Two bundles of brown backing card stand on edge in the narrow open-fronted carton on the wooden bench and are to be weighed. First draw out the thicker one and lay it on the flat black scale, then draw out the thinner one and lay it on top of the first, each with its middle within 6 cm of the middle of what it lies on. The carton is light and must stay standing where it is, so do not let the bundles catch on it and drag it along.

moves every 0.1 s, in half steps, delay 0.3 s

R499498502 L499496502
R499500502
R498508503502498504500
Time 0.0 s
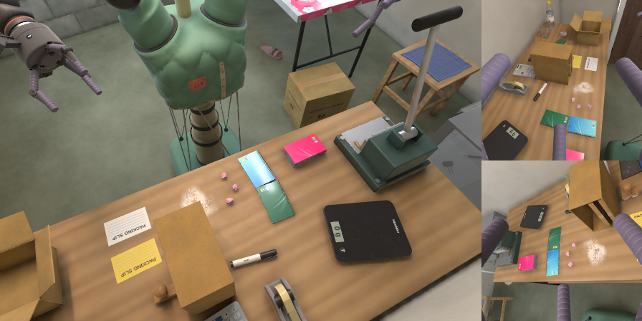C558 R418602352568542440430514430102e388516451 L554576380427525437433458561102e548528482

R498526503504496509500
R497546505506494517500
R495570509508492526500
R491590511512488535500
R486606513512484544500 L498498503
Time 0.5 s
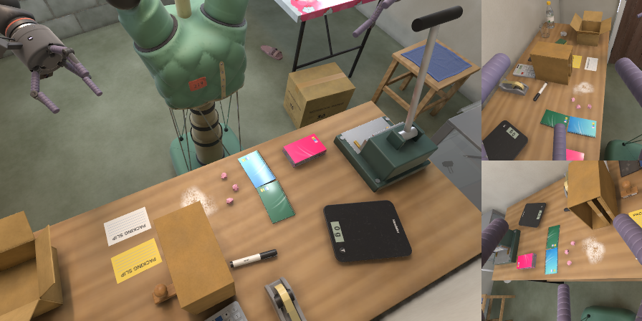C558 R418604352567544441430513430102e388516450 L554576380427525437433458561102e548528482

R480618514512480551500e488524449
R473626514508476558500e490530446
R466630510505472563500e491534439
R461628503500468567500e493538433
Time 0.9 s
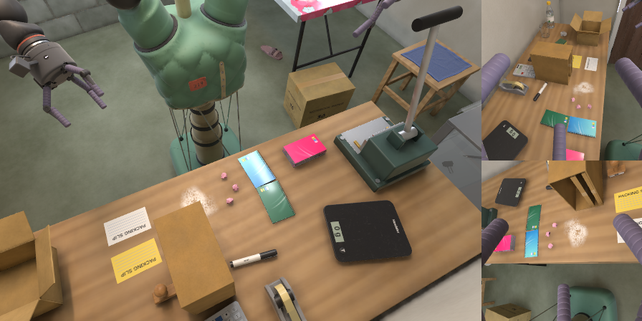C558 R417618353561560448433504426102e386518444 L554576380427525437433458561102e548528482

R460622493494464570500e496540428
R460610481486460573500e501546427
R467598469478454573500e505546424
R479582456471450569500e509548424
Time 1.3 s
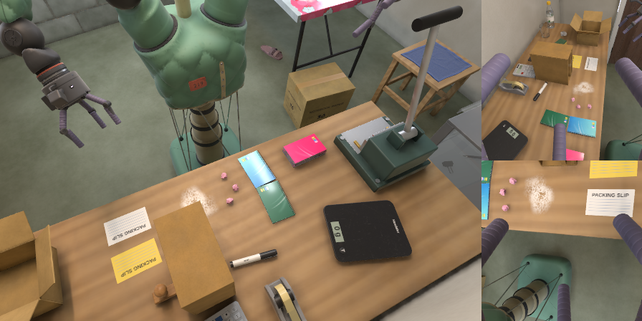C558 R412641355544580459448486416102e384523434 L554577380427525437433458561102e548528482

R498568443465448565500e515554426
R518550434458446557500e520558430
R539536433452446551500e524558435
R561520434450446543500
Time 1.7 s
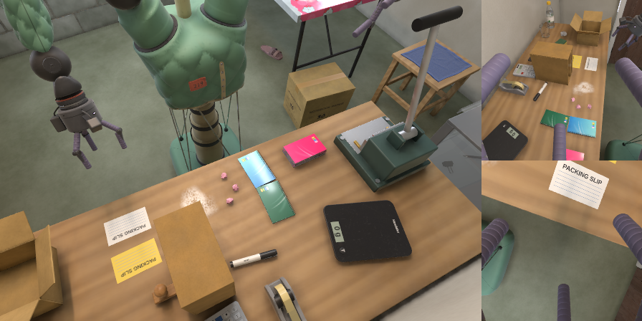C558 R406659350518589458483461409102e384531422 L554576380427525437433458561102e548528482

R583510442448446534500
R598498451448448525500
R609492464451450518500
R611484476452452511500
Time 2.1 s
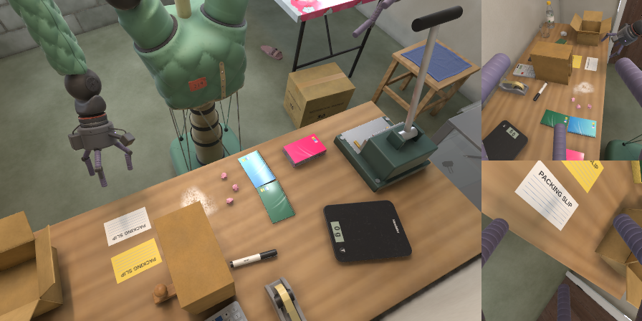C558 R411667338507580440526441424102e388541411 L554576380427525437433458561102e548528482

R607482491458456505500
R598480499462462501500
R585480505468468500500
R568484510474476497500
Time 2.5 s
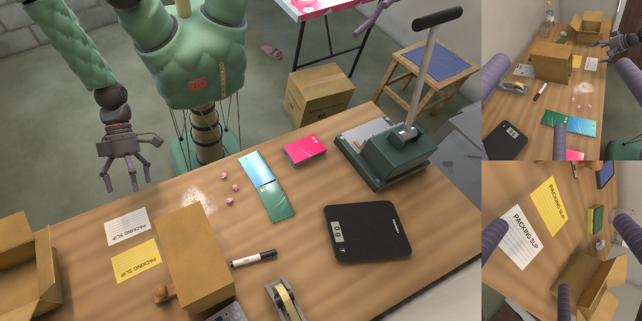C558 R429667331518561423553428456102e393549404 L554576380427525437433458561102e548528482

R551486511481482496500
R532490509488488497500
hold
hold
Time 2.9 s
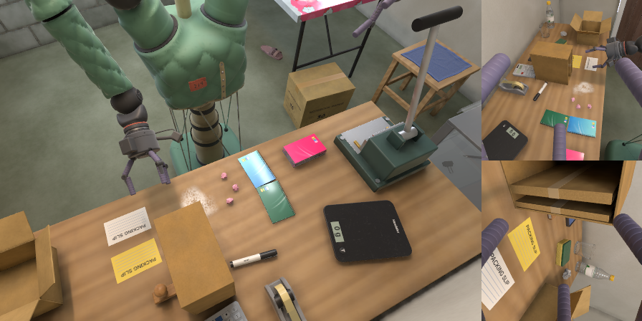C558 R445664331534545418560422482102e397555400 L554576380427525437433458561102e548528482

hold
hold
hold
hold
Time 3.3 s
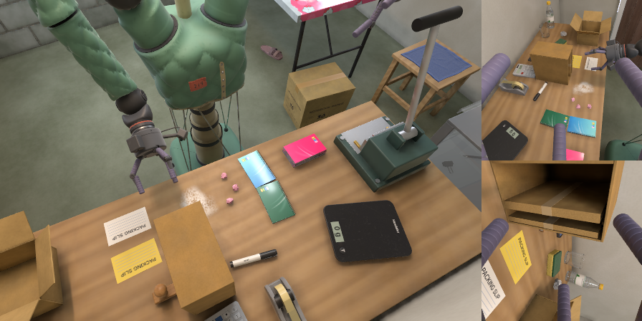C558 R449663332539541417560421490102e398557399 L554576380427525437433458561102e548528482

R496494502
hold
hold
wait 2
R504504493500500500460
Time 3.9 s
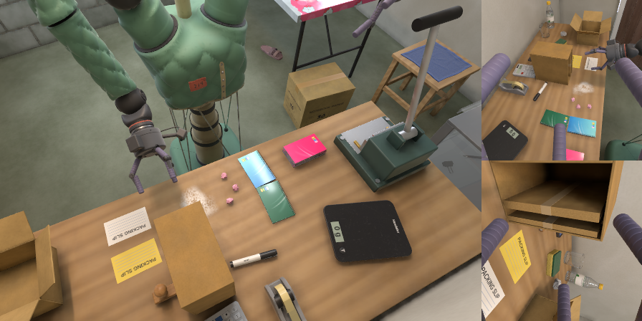C558 R448663332539541417560421490102e398556400 L554576380427525437433458561102e548528482

R507510483500500500460
R514518469500500500460
R518524462
R522528455500500500460
R522530455500500500460
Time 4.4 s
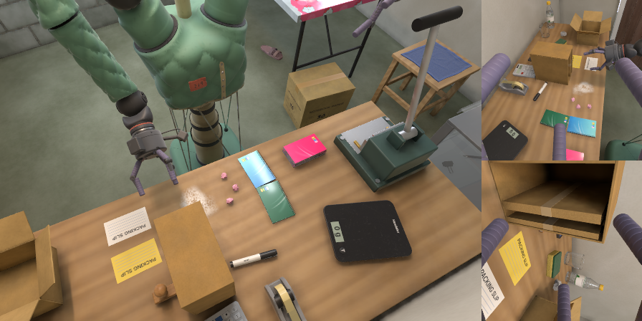C558 R449664330539541417560421490102e398557399 L554576380427525437433458561102e548528482

R521526456500500500464
R518524462
R515520467
R512518472
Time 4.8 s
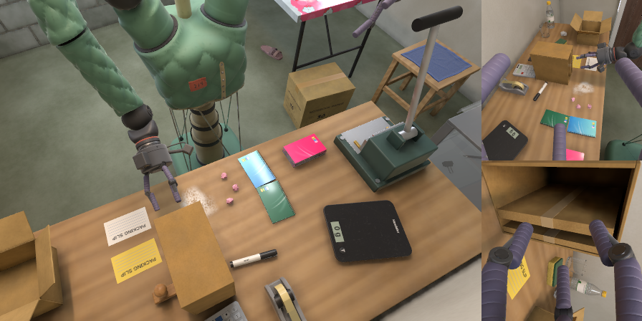C558 R453669322539541417560421490060e402563393 L554577380427525437433458561102e548528482

R511514474
R511512474
R512512475
R513510473
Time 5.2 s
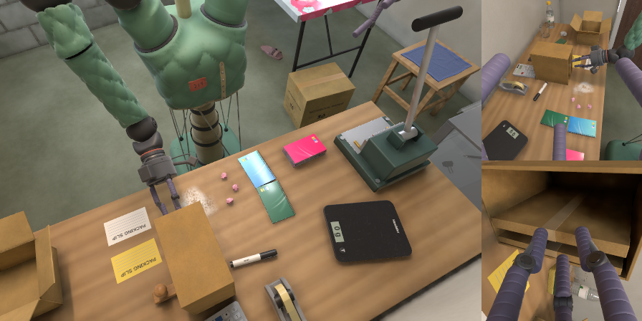C558 R456674316539541417560421489032e404568389 L554576380427525437433458561102e548528482

R512510475
R511508477
R506504485
hold
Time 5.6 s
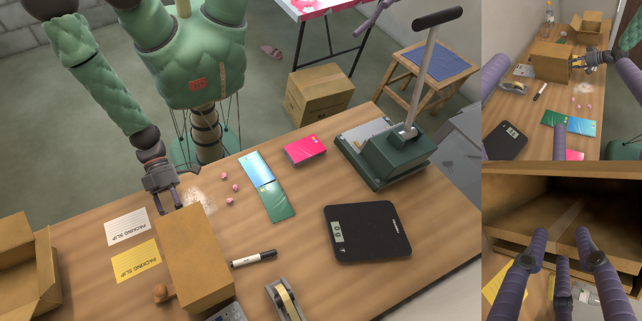C558 R458676311539541417560421489032e406571387 L554576380427525437433458561102e548528482

hold
R497496501500500500468
hold
hold
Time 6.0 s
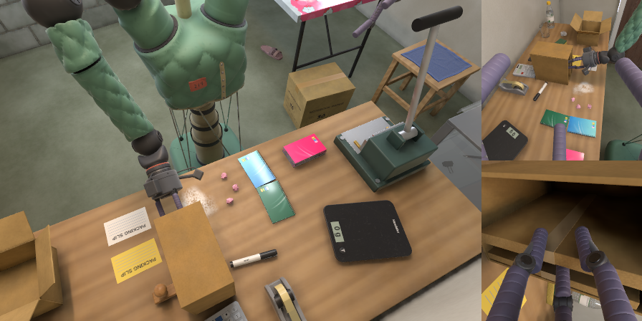C558 R460677308539541417560421489032e408574385 L554576380427525437433458561102e548528482

hold
hold
hold
hold
hold
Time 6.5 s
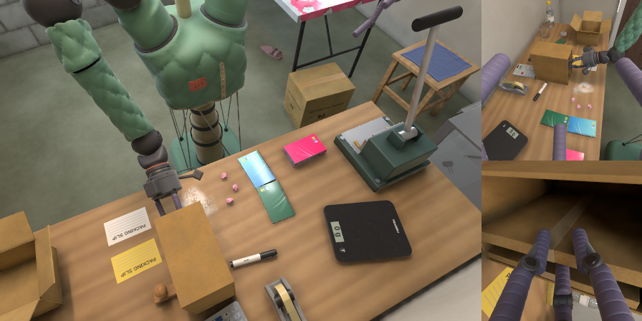C558 R459677308539541417561421489025e408574385 L554576380427525437433458561102e548528482

R497494517
R491490532
R476490560
R461490584
R451494604
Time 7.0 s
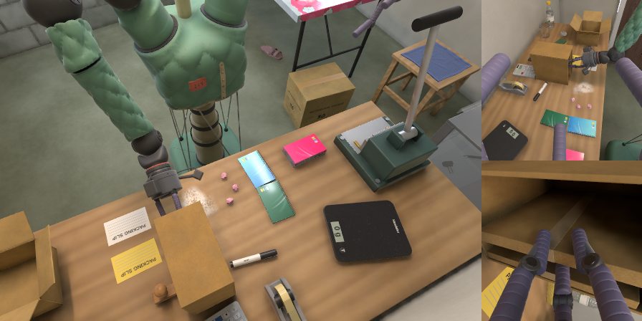C558 R459677309539541417561421489025e408573386 L554577380427525437433458561102e548528482

R446494612
R445494614
R445494614
R447496615
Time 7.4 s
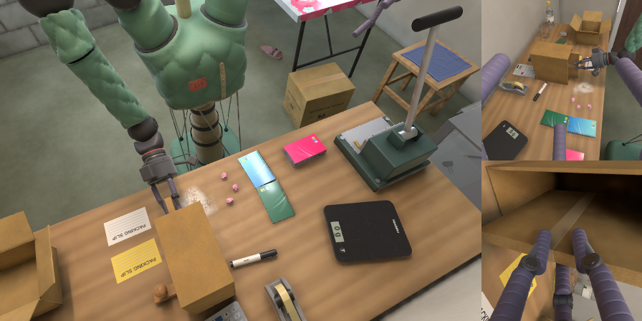C558 R454677321539542418561421489025e403570390 L554576380427525437433458562102e548528482

R447496611
R455496597
R467494576
R492488553500498496500
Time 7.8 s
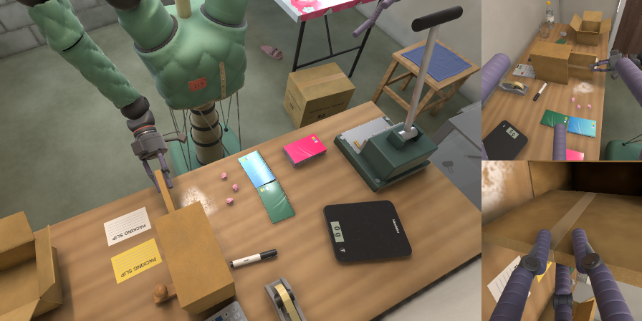C558 R445676341539542418561421489025e395567396 L554576380427525437433458561102e548528482

R519478539505496491500
R553464536509492484500
R580450542514490480500
R605444547518488473500
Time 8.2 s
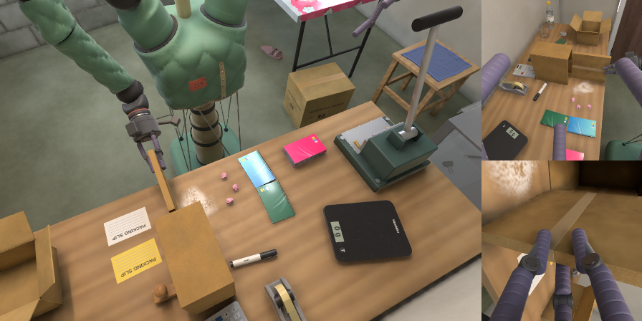C558 R439676355539542418560421489025e389567400 L554576380427525437433458561102e548528482

R617444542520488470500
R627452532523490465500
R631460521526492464500
R632470507527496462500
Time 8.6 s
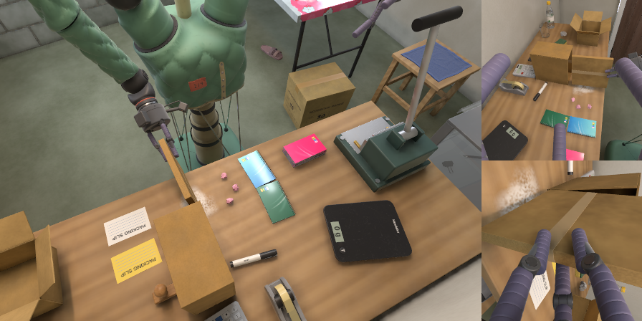C558 R451669362547545424553417484025e395559402 L554577380427525437433458561102e548528482

R632478496527500462500
R633490482527504462500
R631498474529506462500
R628506463529506462500
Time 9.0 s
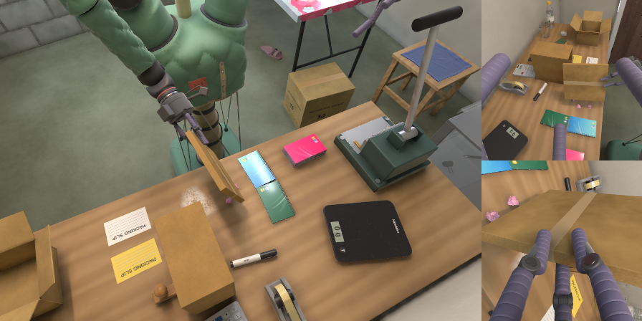C558 R473663366559545434537411472025e408553402 L554577380427525437433458561102e548528482

R625510459529508462500
R625512457528510463500
R624512454528510463500
R624512454528510463500
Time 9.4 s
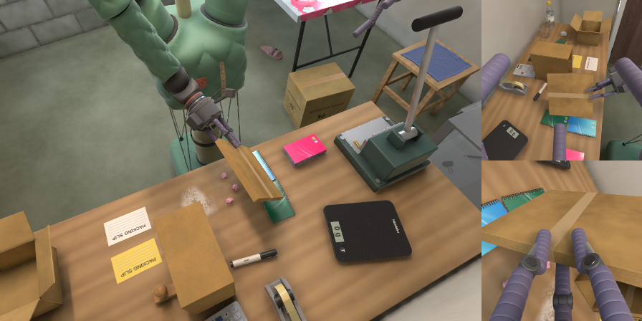C558 R496663362567543440516412455024e422555399 L555577380427525437433458561102e548528482

R624512454528510463500
R624512454528510463500
R624512454528510463500
R624512454527510462500
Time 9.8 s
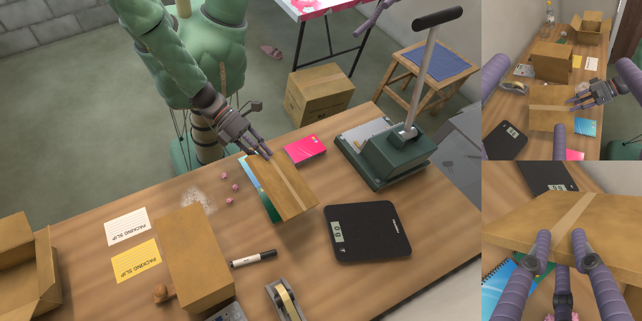C558 R518666354572540443496421439024e436562395 L555577380427525437433458561102e548528482

R623514456528510463500
R624518458525510466500
R622522462524508467500
R619528467521508473500
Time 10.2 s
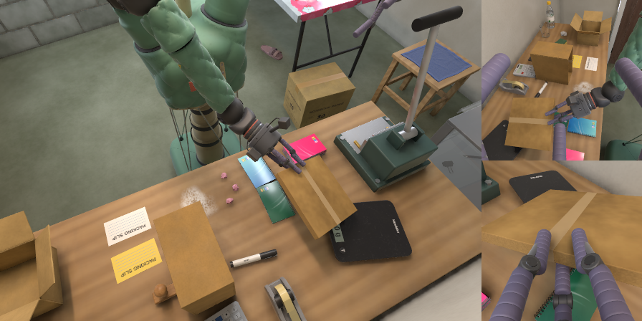C558 R540669347577534446477436427024e450572393 L555577380427525437433458561102e548528482

R610532474516506477500
R588530480510506483500
R563522488505504487500
R533510491502502492500
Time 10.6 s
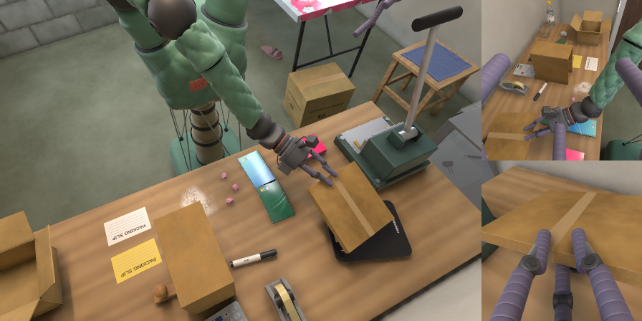C558 R562673340580529447463454420024e463586393 L555577380427525437433458561102e548528482

hold
hold
hold
hold
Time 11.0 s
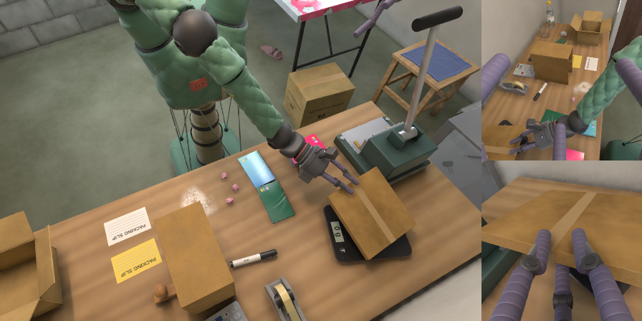C558 R576678338581526447458462418024e472597395 L555577380427525437433458561102e548528482

hold
hold
hold
hold
R496494500
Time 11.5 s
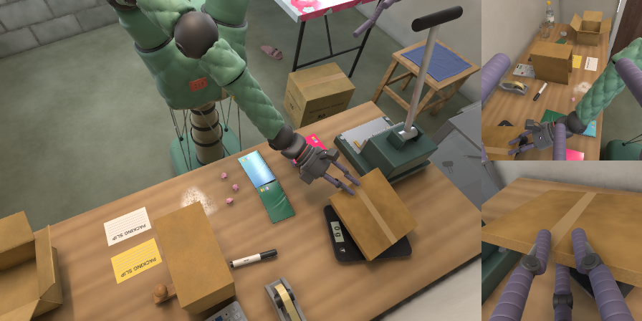C558 R576678337581526447458462418024e472598395 L555577380427525437433458561102e548528482

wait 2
R496508500
R496524500498500499509
R496536500
R497536501502500501519
R497530501510500506500
R496528502521500512537
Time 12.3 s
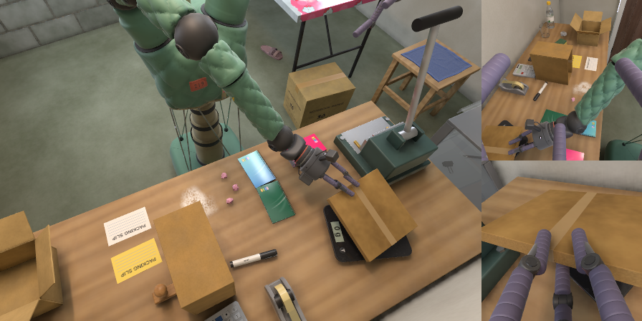C558 R576680337581526447458462418024e472600394 L555577380427525437433458561102e548528482

R498530499531500518500
R499534497536500521519
R502530492536500521500
R503526490533500519500
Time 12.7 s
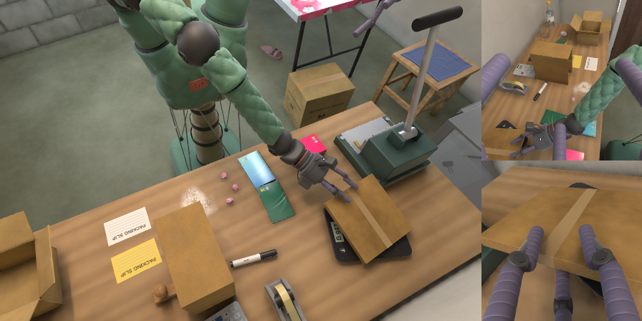C558 R576686337580531448459465416049e473603394 L555577380427525437433458561102e548528482

R500514496521500515500
R493504505
R488498516
R481494524502500501503
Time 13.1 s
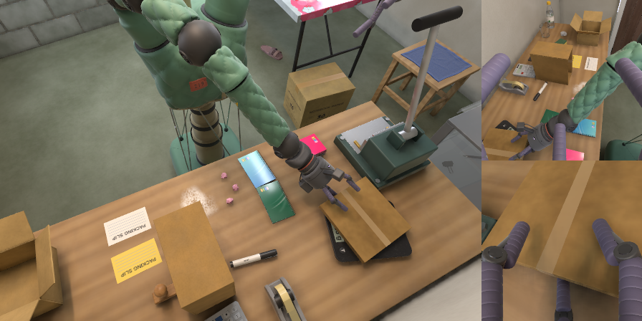C558 R576693335575550457463478410068e474602393 L555577380427525437433458561102e548528482

R470482529
R457466530500500500465
R443450534
R432434534497500501500
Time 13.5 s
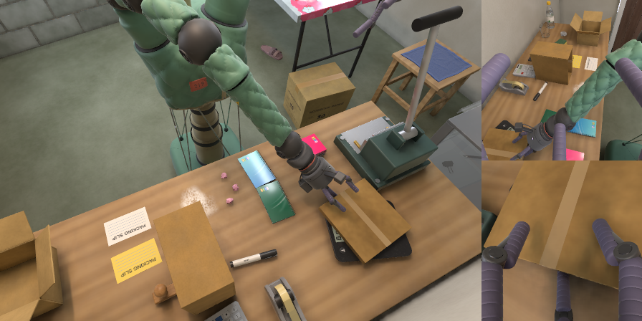C558 R575694337573555459463481409068e474600393 L555577380427525437433458561102e548528482

R411428529492498509500
R395428522485494517500
R386442510480490526500
R383456499475488532500
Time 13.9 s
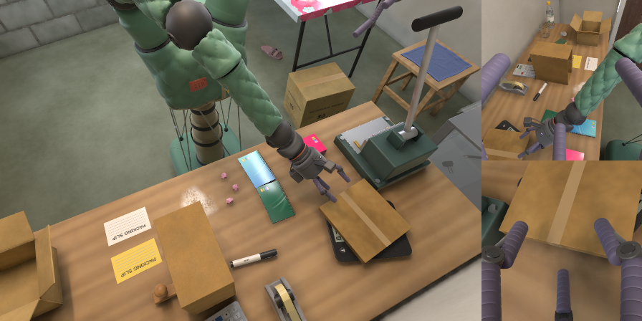C558 R567687342573555459463481409069e468588392 L555577380427525437433458562102e548528482

R384468493473488535500
R386472489471488538500
R387474488471488538500
R387474488469486537500
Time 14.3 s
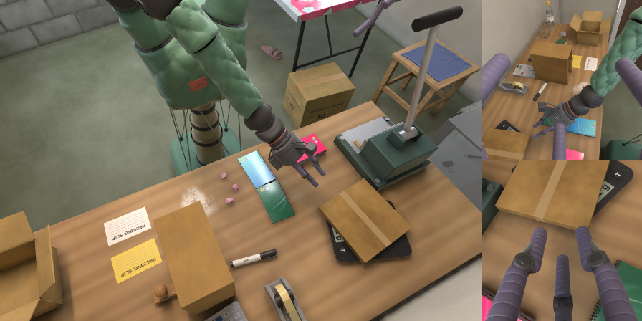C558 R549676344568559456470467410033e457572393 L555576380427525437433458562102e548528482

R385474487469486537500
R384472486469488537500
R385472487471488538500
R386472485471488538500
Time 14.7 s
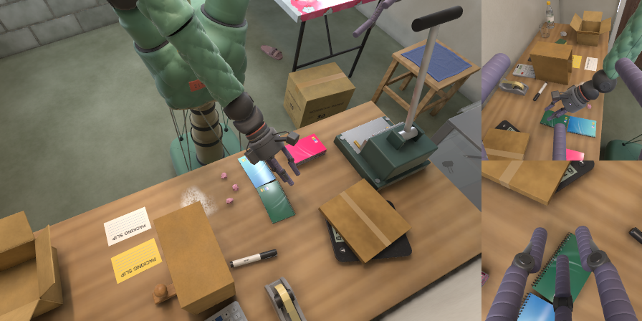C558 R530672342558564450486447416033e447562393 L555577380427525437433458562102e548528482

R386474485472488537500
R385474484470488536500
R382476480469488537500
R381480475469488537500
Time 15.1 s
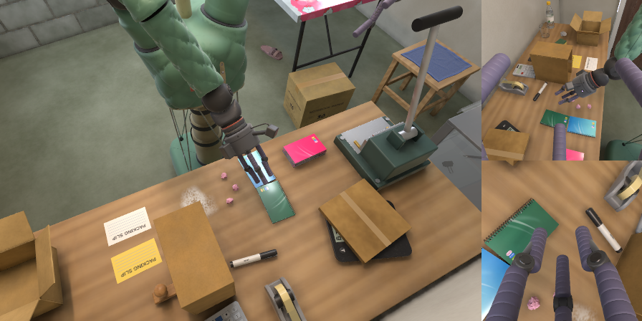C558 R511668340548566442506432427033e437554394 L555577380427525437433458562102e548528482

R376484467471488538500
R373490461472488537500
R369494454472488537500
R368500449471488534500
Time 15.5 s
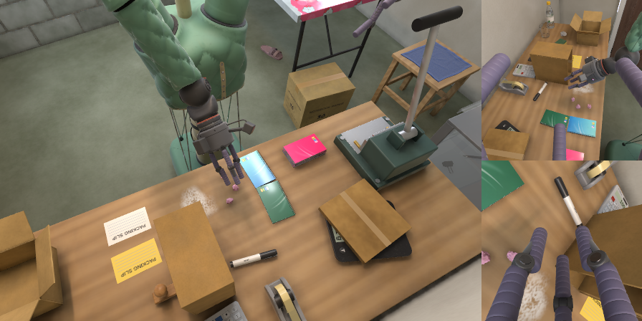C558 R492664337538564433526423441033e427549395 L555577380427525437433458562102e548528482

R372504446472490532500
R382506445476490530500
R405506452481492524500
R431506464485496517500
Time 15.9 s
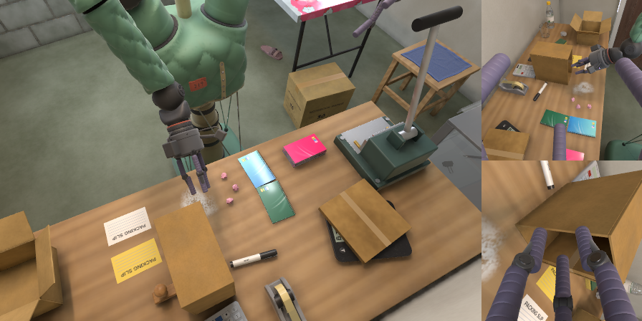C558 R470663329531559426547423457033e415549394 L555577380427525437433458561102e548528482

R460504481492498509500
R481500493
hold
hold
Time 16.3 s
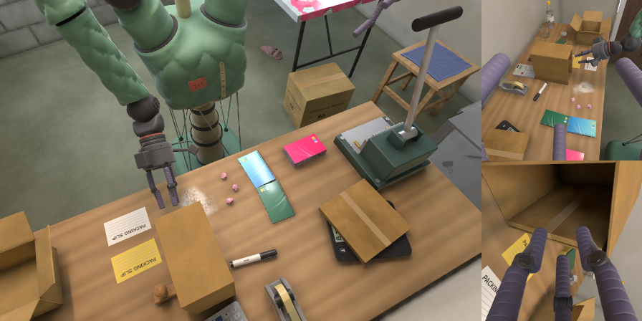C558 R453664320526554420560426470033e406553392 L554576380427525437433458561102e548528482

hold
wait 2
R501498503
hold
hold
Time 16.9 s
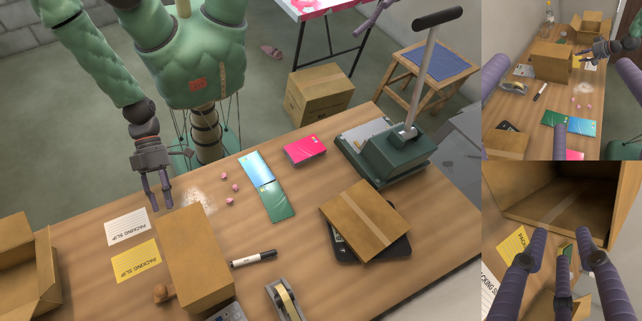C558 R450665319525553419561427471033e404553392 L554576380427525437433458561102e548528482

hold
R507498481
R513498461
R515498453
R515498462
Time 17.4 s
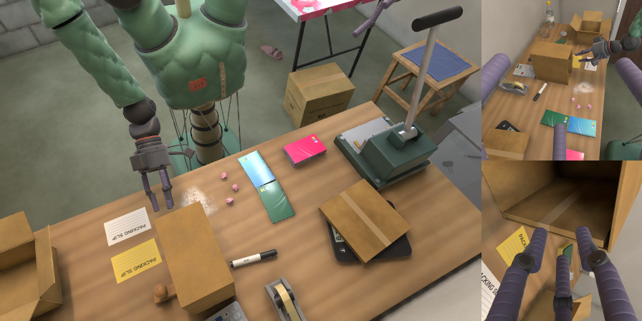C558 R451665319525553419561427471033e405553392 L554576380427525437433458561102e548528482

R514496476
R514496487
R514496499
R516496505
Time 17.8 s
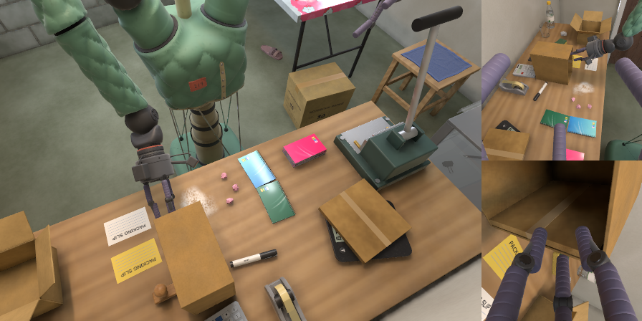C558 R453665312525553419561427471033e406555389 L554577380427525437433458561102e548528482

R519498507
R520498509
R517498510
R510498510
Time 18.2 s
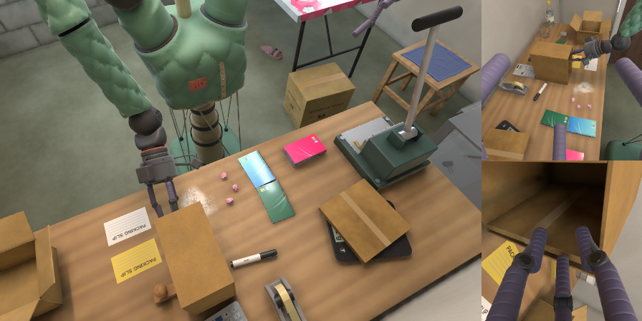C558 R456665311525553419561427471033e408556389 L554576380427525437433458561102e548528482

hold
hold
hold
hold
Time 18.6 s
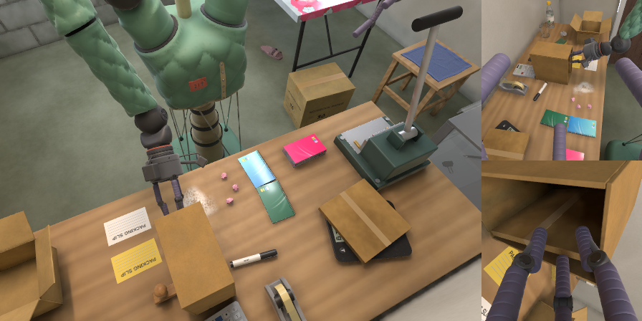C558 R459665313525554419561427471033e410556389 L555577380427525437433458561102e548528482

R499502495493496505500
R498508487485490510500
R498516483480486514500
R498516483480484514496
R499516486480486514500
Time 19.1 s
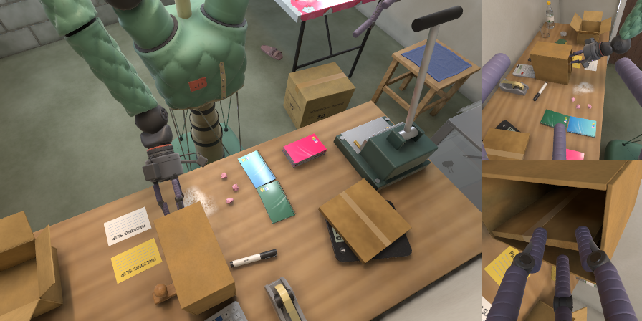C558 R459665313525553419562427472033e410556389 L554576380427525437433458561102e548528482

R499512486481486512500
R498512487484488512500
R497508489485490510500
R499506495
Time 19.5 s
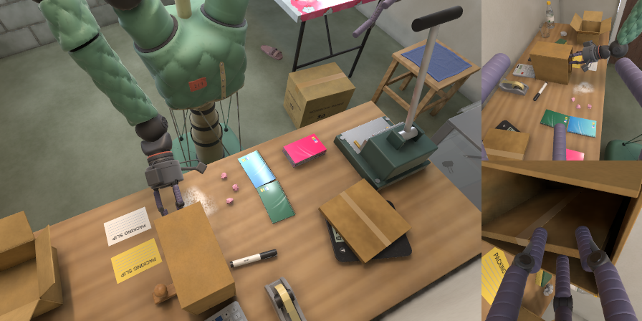C558 R459668309528546416570430486031e410562385 L554577380427525437433458561102e548528482

hold
hold
R499496502500500500471
hold
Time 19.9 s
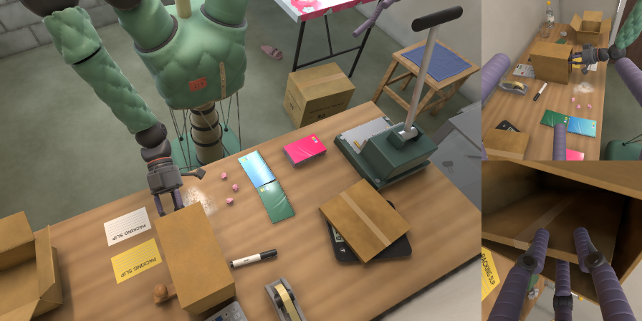C558 R459671307531540414575433496029e410567383 L554577380427525437433458561102e548528482

hold
hold
hold
hold
hold
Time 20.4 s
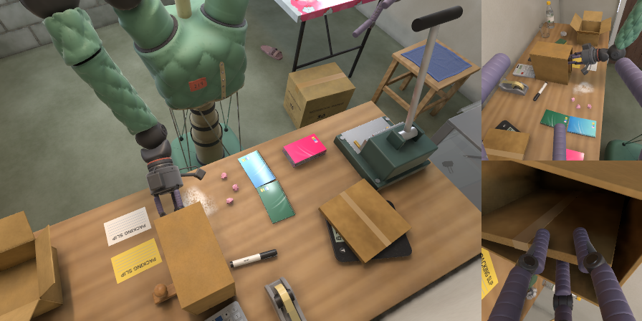C558 R459671307531540414575434496023e410567383 L554576380427525437433458561102e548528482

hold
R501494510
R502492520
R497490537
R485490554
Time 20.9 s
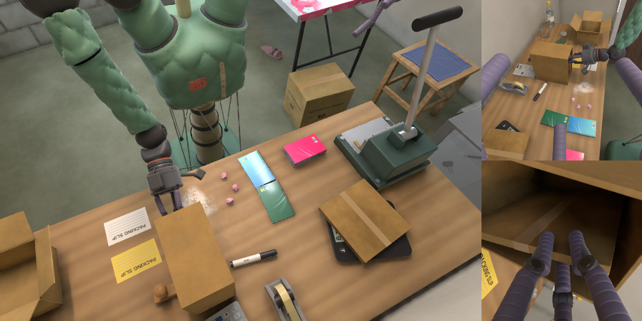C558 R459671307531540414575434496018e410567383 L554577380427525437433458561102e548528482

R470492575
R458494591
R451496604
R449496604
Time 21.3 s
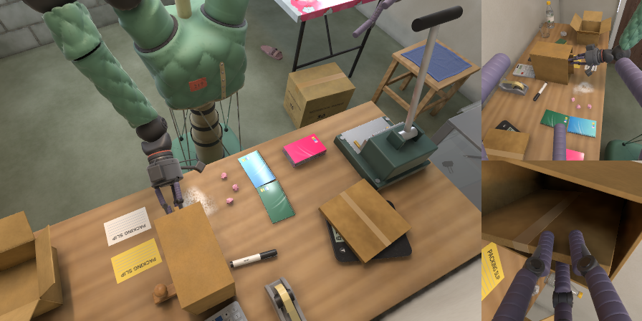C558 R458670314531541414575434496018e409565385 L554577380427525437433458561102e548528482

R448496606
R448496606
R449496607e458500517
R452496602
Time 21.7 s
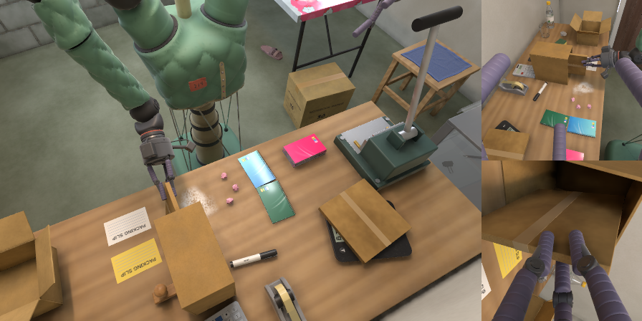C558 R450670331531540414575434496018e404563389 L554576380427525437433458561102e548528482

R459498587
R471496566
R495490548500500496500
R523482536505500491500
